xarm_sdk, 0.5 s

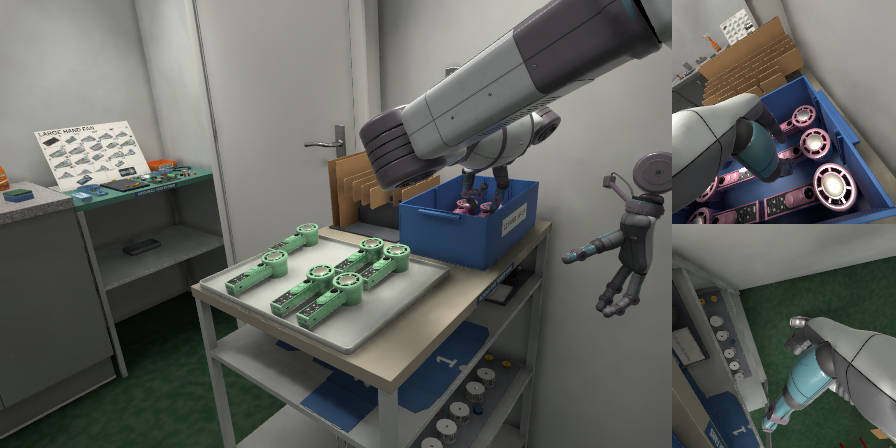R 302 -120 789, 39 72 -58, -41 -42 -81, 119, tips 21 -14 152, 30 130 154, 6 130 155. L 600 -165 891, 2 -8 -100, -95 -32 1, 17, tips 21 -32 153, 23 -85 155, 8 -54 93. Base. Camera -59 763 1237, 78 -53 -33, -58 -81 -7
right.set_servo_cartesian([302.1, -120.1, 788.6, -125.5, 7.7, -33.7])
right.set_gripper_position(850)
right.move_thumb(21.3, -13.6, 151.9)
right.move_index(29.9, 129.6, 153.6)
right.move_middle(5.7, 130.3, 154.5)
left.set_servo_cartesian([600.0, -164.8, 891.2, 179.5, -4.9, -71.1])
left.set_gripper_position(121)
left.move_thumb(21.2, -32.1, 152.7)
left.move_index(23.1, -84.6, 154.7)
left.move_middle(8.4, -54.4, 92.5)
base.move(0.0, 0.0, 0.0)

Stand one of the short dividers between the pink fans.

right.set_servo_cartesian([302.1, -120.1, 788.9, -125.5, 7.7, -33.7])
right.move_thumb(21.2, -13.5, 151.9)
right.move_index(30.0, 129.5, 153.6)
right.move_middle(5.7, 130.2, 154.5)
left.set_servo_cartesian([641.1, -142.4, 959.2, 181.8, -4.2, -68.7])
left.set_gripper_position(20)
left.move_thumb(21.8, -42.5, 152.3)
left.move_index(24.1, -71.8, 153.9)
left.move_middle(8.4, -54.5, 91.2)
base.move(-0.1, 0.1, 0.0)
